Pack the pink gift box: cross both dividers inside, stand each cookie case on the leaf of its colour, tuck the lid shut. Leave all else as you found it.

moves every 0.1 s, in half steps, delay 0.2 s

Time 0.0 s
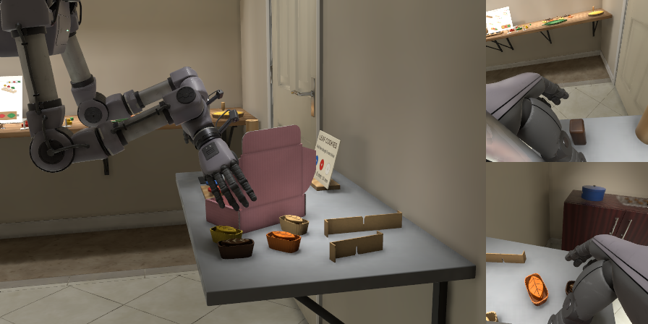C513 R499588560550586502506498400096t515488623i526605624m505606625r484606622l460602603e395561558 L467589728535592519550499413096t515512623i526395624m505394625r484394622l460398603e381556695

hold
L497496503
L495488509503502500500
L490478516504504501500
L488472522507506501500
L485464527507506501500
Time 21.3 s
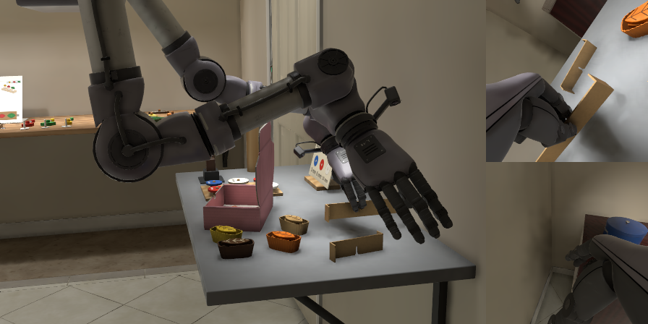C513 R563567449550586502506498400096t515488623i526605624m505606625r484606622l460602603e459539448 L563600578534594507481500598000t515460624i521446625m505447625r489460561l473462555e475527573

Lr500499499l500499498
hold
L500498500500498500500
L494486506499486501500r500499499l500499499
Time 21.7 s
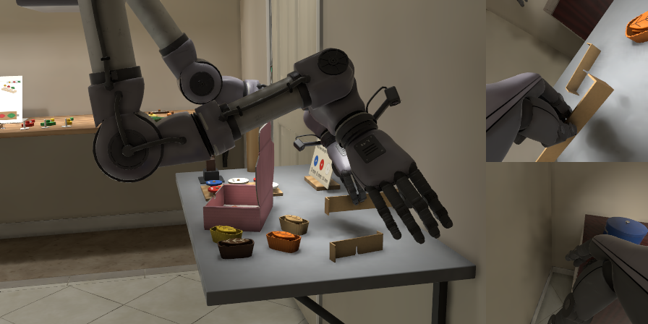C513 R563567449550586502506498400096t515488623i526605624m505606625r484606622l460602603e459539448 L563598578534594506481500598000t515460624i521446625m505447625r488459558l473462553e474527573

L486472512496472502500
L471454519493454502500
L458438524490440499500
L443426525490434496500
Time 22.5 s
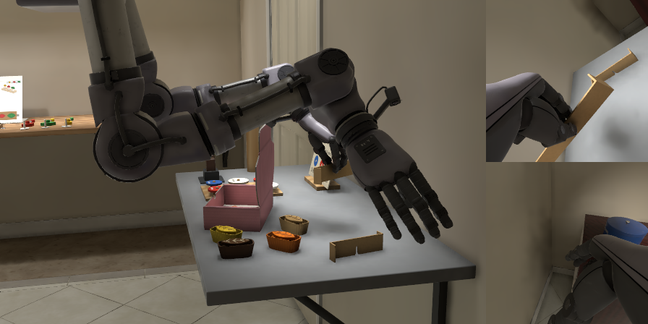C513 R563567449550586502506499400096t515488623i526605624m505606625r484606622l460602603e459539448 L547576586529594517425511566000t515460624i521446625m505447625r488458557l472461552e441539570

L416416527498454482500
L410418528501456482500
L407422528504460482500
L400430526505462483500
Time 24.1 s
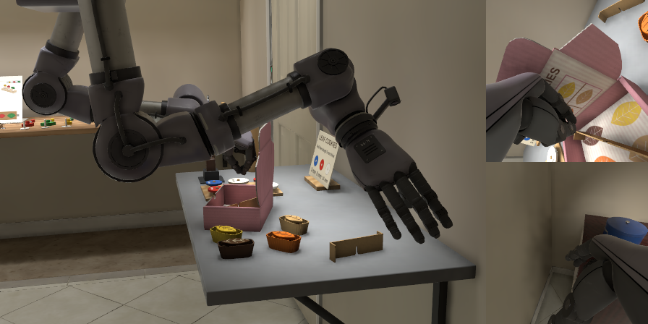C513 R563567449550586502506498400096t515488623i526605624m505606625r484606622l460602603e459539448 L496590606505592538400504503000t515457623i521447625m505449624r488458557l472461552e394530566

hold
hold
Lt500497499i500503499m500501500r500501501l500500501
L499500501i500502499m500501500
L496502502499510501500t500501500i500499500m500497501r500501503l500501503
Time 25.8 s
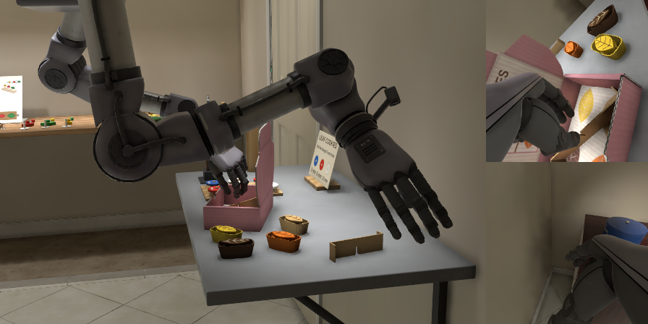C513 R563567449550586502506498400096t515488623i526605624m505606625r484606622l460602603e459539448 L490601606525594524430500572022t515471625i522434625m505435625r489460566l473463560e392520597

hold
L499516501
L499530501
L499538501
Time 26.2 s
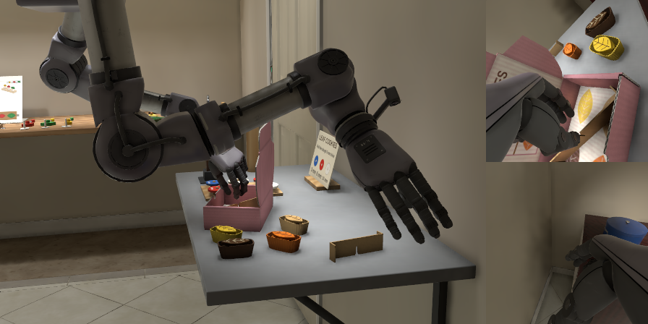C513 R563567450550586502506498400096t515488623i526605624m505606625r484606622l460602603e459539448 L490602607525594524431500572022t515471625i522434625m505435625r489460566l473463560e392520597

L500538500
L500534500
L499526499
L500512500
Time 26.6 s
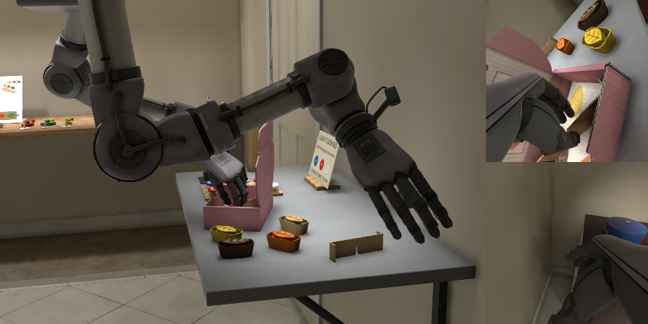C513 R563567449550586502506498400096t515488623i526605624m505606625r484606622l460602603e459539448 L490610607525594524430500572022t515471625i522434625m505435625r489460566l473463560e395524593

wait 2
L500500500
Lt500497500i500502500m500502500
Lt500493500i500505500m500505500
Lm500505500
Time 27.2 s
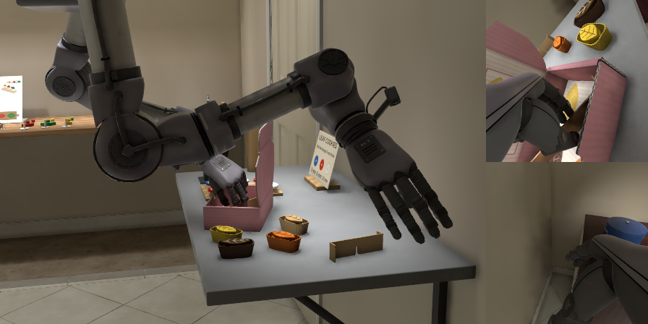C513 R563567449550586502506498400096t515488623i526605624m505606625r484606622l460602603e459539448 L490611607525594524430500572021t515471625i522435625m505435625r489460566l473463560e396525593

Lt500494500i500505500m500505500
Lt500494500i500505500m500506500
Lt500494500i500505500m500505500
Lt500494500i499505500m500506500
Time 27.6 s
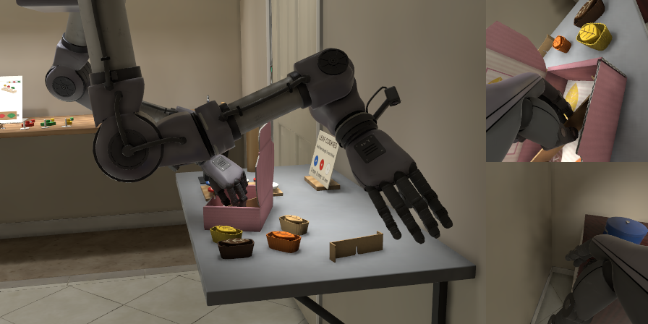C513 R563567449550586502506498400096t515488623i526605624m505606625r484606622l460602603e459539448 L490611607525594524430500572007t515463625i522441625m505441626r489460566l473463560e396524593

Li499506500m500506500
Lt500498499i499506499m500501499
Lt501494498i500502499m500502498r500500499l500500499
Lt501489496i500502498m500503497r500500497l500500498
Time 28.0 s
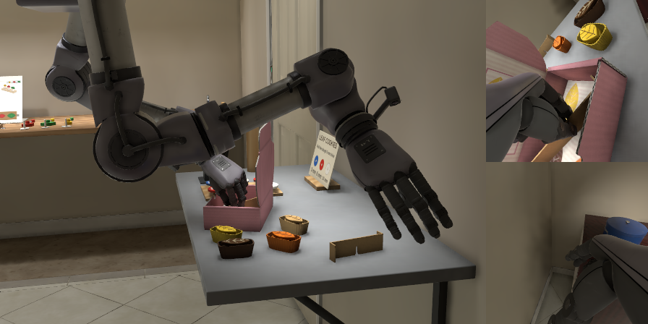C513 R563567449550586502506498400096t515488623i526605624m505606625r484606622l460602603e459539448 L490611607525594524430500572000t515460626i521446626m505446626r489460566l473463560e396524593

Li500501499l500500497
Lt501491497i500504499r500500497
Lm500504499r500500497l500500498
L500498500i500505498l500500498
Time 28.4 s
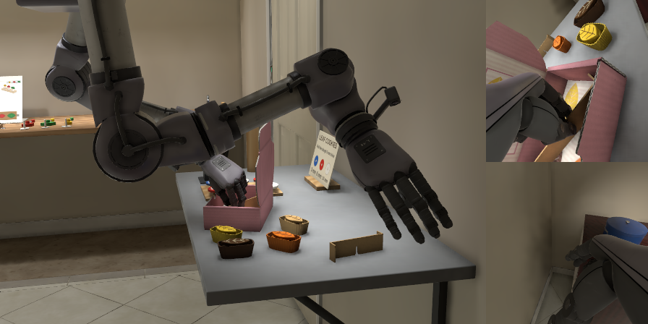C513 R563567449550586502506498400096t515488623i526605624m505606625r484606622l460602603e459539448 L490611607525594524430500572000t515458624i521444626m505445625r489460563l473463557e396524593

L500486500r500500497l500500498
L500470500
L500450500r500499498l500499498
L500438500
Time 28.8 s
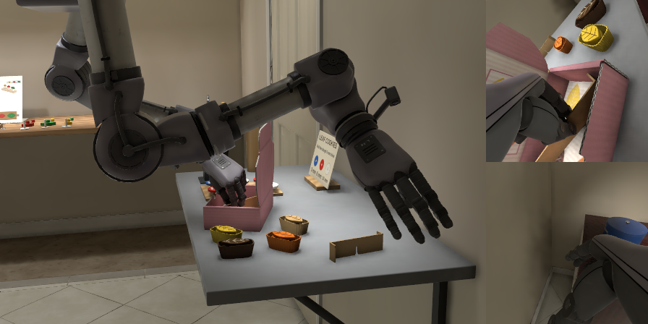C513 R563567449550586502506498400096t515488623i526605624m505606625r484606622l460602603e459539448 L490608607525594524430500572000t515459625i521445625m505446626r489460560l473463555e395523594

L499436501
L500446500m500504498r500499499l500499499
L500468500
hold
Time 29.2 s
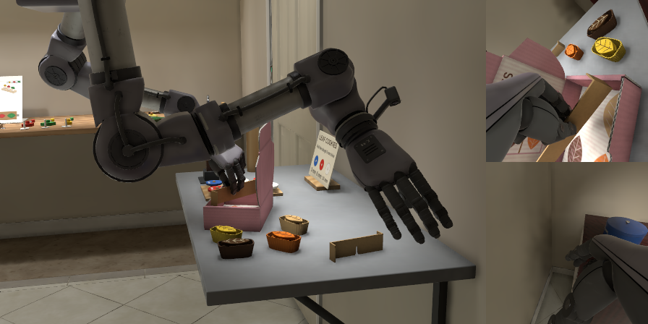C513 R563567450550586502506499400096t515488623i526605624m505606625r484606622l460602603e459539448 L490596607525594524430500572000t515458625i521445625m505446626r488459559l473461553e390516601

hold
hold
L501496499500490500500
L504492496499478501500
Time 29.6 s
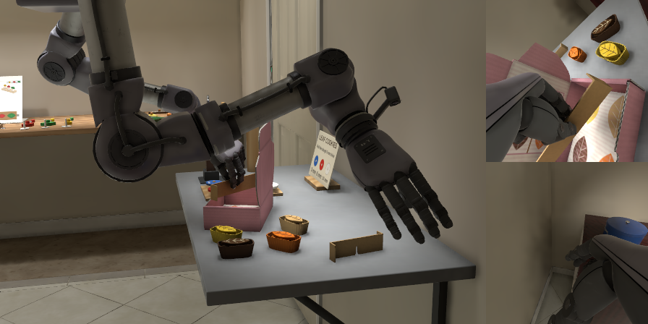C513 R563567449550586502506498400096t515488623i526605624m505606625r484606622l460602603e459539448 L489594607525594524430500572000t515459625i521445625m505446626r488458558l473461553e390516602

L508492491499464501500
L514492491500452500500
L518496495501444499500
L521500498503442497500
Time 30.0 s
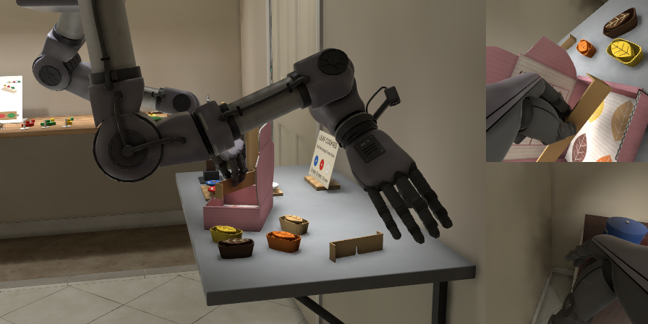C513 R563567450550586502506498400096t515488623i526605624m505606625r484606622l460602603e459539448 L491593606518594528415500553000t515459625i521445625m505446626r488458558l473461553e388520592

L518506501504444496500
L514510502506450497500
L509512503506460497500
L506508503506474497500
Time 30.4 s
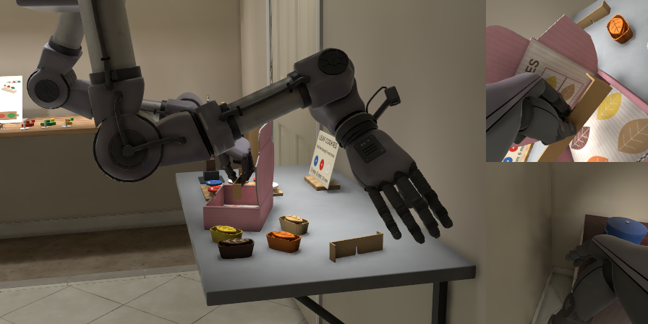C513 R563567449550586502506498400096t515488623i526605624m505606625r484606622l460602603e459539448 L494594606507594535401501516000t515459625i521445625m505446626r488458558l473461553e392529573

L501504501504486498500
L500502500
hold
hold
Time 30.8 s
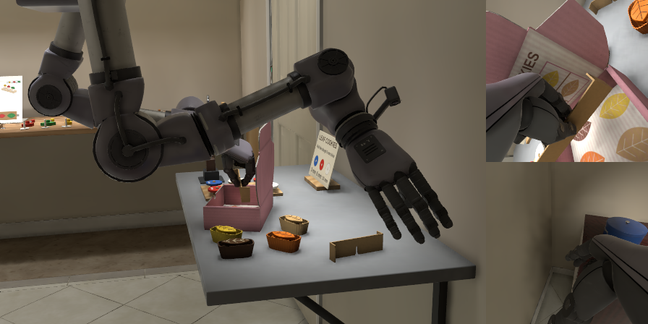C513 R563567449550586502506498400096t515488623i526605624m505606625r484606622l460602603e459539448 L495595606503593538400502504000t515459625i521445625m505446626r488458558l473461553e394531567

hold
L500514500
L501530499
L501540499
L501540499
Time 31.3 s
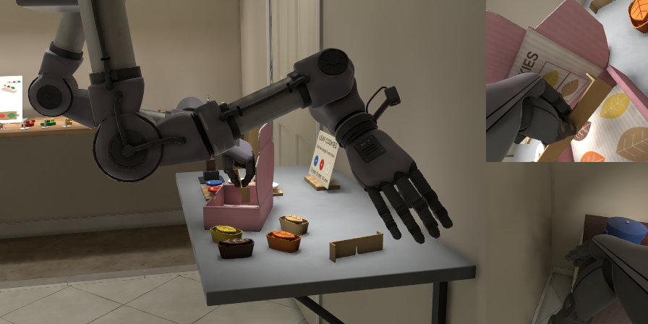C513 R563567449550586502506498400096t515488623i526605624m505606625r484606622l460602603e459539448 L495597607503593538400502504000t515459625i521445625m505446626r488458558l473461553e395531567

L499536499
L499534499
L500528500
L501526501
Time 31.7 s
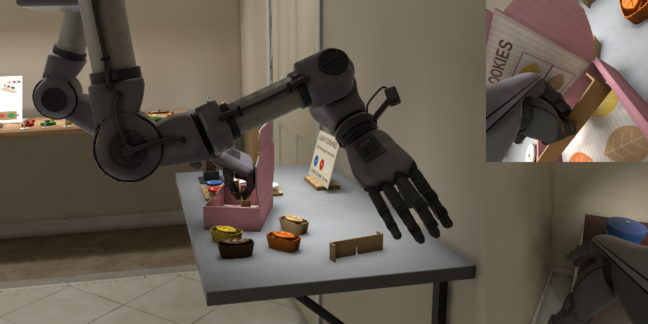C513 R563567449550586502506498400096t515488623i526605624m505606625r484606622l460602603e459539448 L495605606503593538400502504000t515459625i521445625m505446626r488458558l473461553e398533565

L499522501
L499520499
L500512500
hold
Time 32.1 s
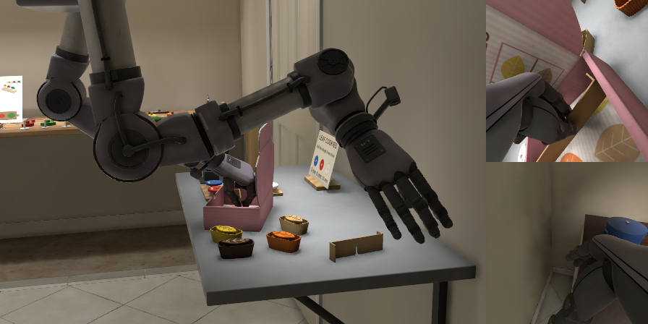C513 R563567449550586502506498400096t515488623i526605624m505606625r484606622l460602603e459539448 L495610606503593538400502504000t515459625i521445625m505446626r488458558l473461553e400533565

L500500500
hold
Lt501494498i500504499
Lt500498500i500501500m500501500
